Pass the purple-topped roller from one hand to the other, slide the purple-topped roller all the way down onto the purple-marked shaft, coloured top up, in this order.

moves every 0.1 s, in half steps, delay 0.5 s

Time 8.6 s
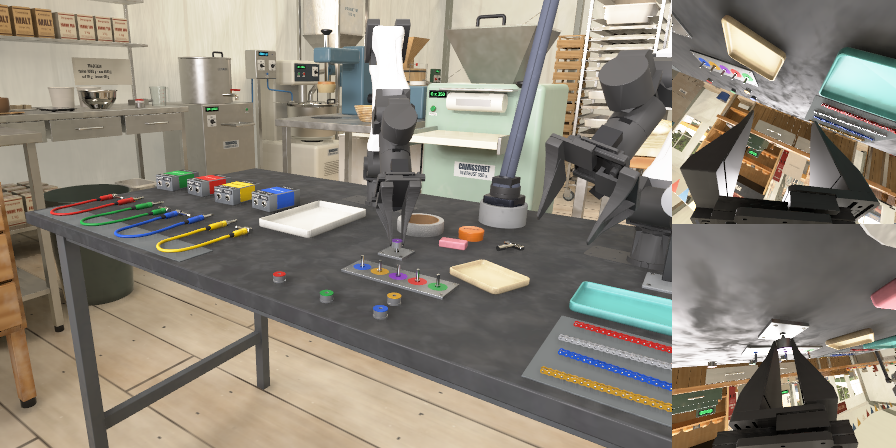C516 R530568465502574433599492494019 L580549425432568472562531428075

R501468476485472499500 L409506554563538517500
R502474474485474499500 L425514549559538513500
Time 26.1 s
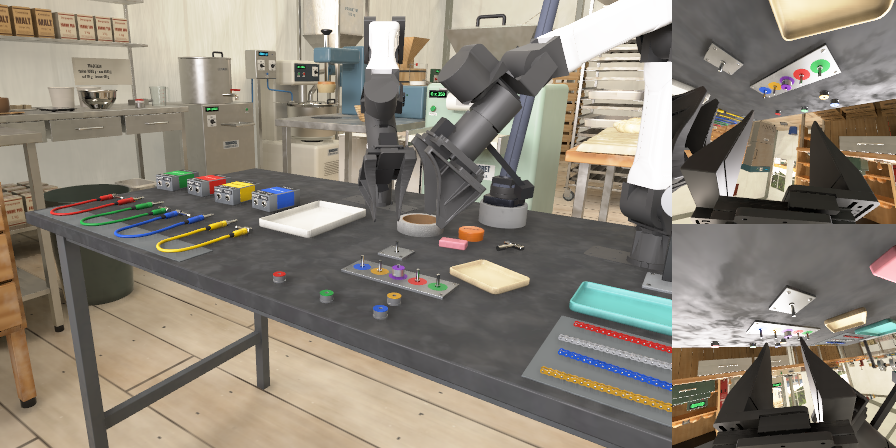C516 R525559466507571430600492501040 L537549438433574498503500400075

hold
hold
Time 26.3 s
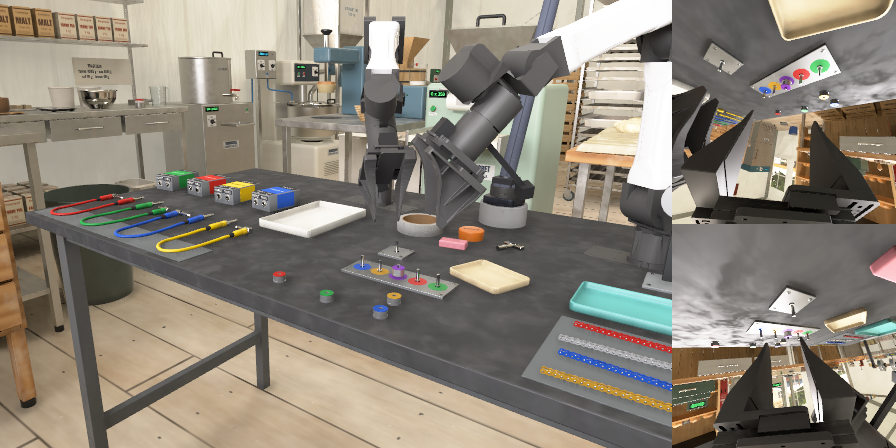C516 R525559466507571430600492501040 L537549438433574498503501400075

hold
hold
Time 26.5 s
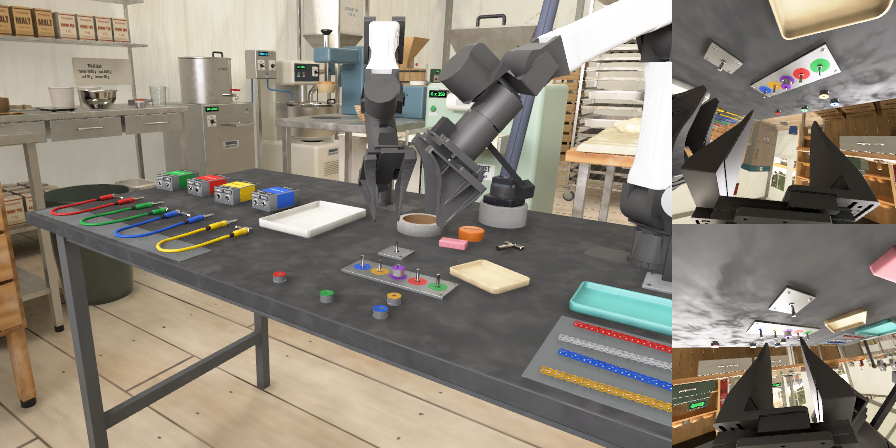C516 R525559466507571430600492501040 L537549438433574498503501400075

hold
hold
